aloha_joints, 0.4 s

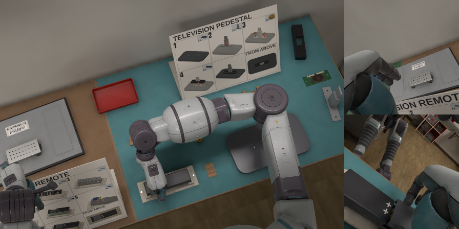R joints 125 36 -87 108 126 -85 -92, 576 -12 42, 4 12 -99, -94 34 0, 25, tips 25 27 133, 25 90 135, 9 55 78. L joints 112 46 -27 106 61 -115 33, 740 329 337, 0 0 -100, -100 0 0, 119, tips 21 14 152, 30 -130 154, 6 -130 154. Torso joints 256. Base. Camera 156 164 1757, 32 -21 -92, -61 -79 -3
[1.961, 0.810, -0.469, 1.842, 1.056, -2.011, 0.578, 1.00, 0.021, 0.014, 0.152, 0.030, -0.130, 0.154, 0.006, -0.130, 0.154, 2.180, 0.631, -1.516, 1.885, 2.197, -1.483, -1.604, 0.21, 0.025, 0.027, 0.133, 0.025, 0.090, 0.135, 0.009, 0.055, 0.078, 0.256, 0.000, 0.000, 0.000]

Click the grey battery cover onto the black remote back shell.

[1.962, 0.811, -0.469, 1.840, 1.056, -2.011, 0.577, 1.00, 0.021, 0.014, 0.152, 0.030, -0.130, 0.154, 0.006, -0.130, 0.154, 2.207, 0.595, -1.558, 1.856, 2.207, -1.523, -1.562, 0.08, 0.025, 0.037, 0.131, 0.027, 0.079, 0.132, 0.009, 0.055, 0.078, 0.255, 0.000, 0.000, 0.000]
